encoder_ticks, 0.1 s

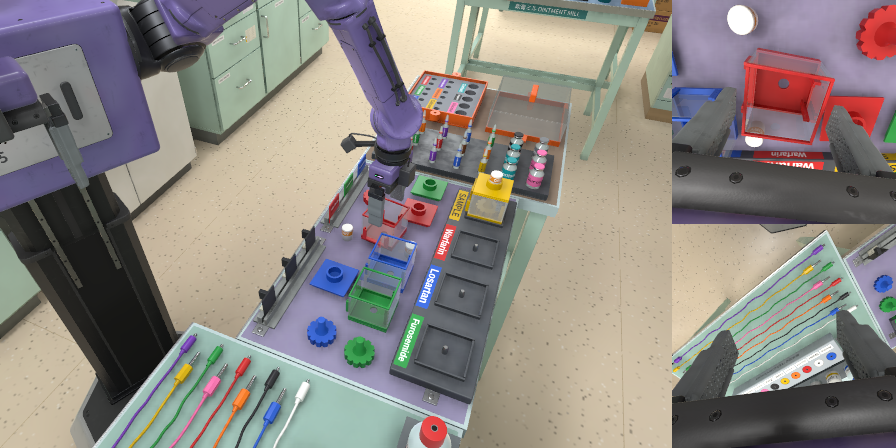R joints 143 29 72 112 104 103 -139, 355 -48 410, 0 0 -100, 0 100 0, 94. L joints 131 17 -37 111 50 -31 -50, 349 510 81, -1 0 -100, -30 95 0, 86. Torso joints 822. Base. Camera 840 -46 704, -56 48 -68, 65 76 0
3674,2379,2872,3318,3230,3218,468,94,3539,2242,1622,3307,2613,1692,1476,86,822,0,0,2048

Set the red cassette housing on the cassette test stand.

3674,2380,2872,3319,3230,3218,468,94,3511,2267,1644,3291,2613,1722,1460,86,822,0,0,2048
